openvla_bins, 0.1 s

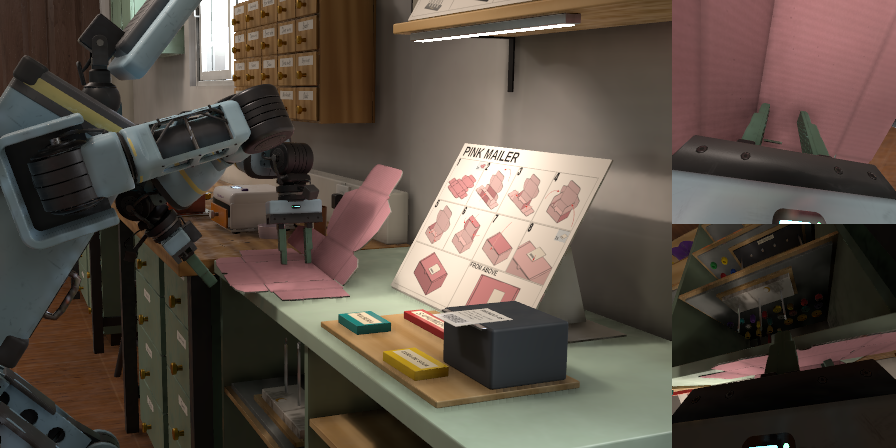R -246 108 1702, 59 75 28, -27 -15 95, 0. L -84 72 1827, 4 100 -2, -97 4 -26, 40. Base. Camera 362, 0 -99 -15

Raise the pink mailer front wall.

131 131 129 128 128 128 0 128 130 128 128 128 128 94 128 128 128
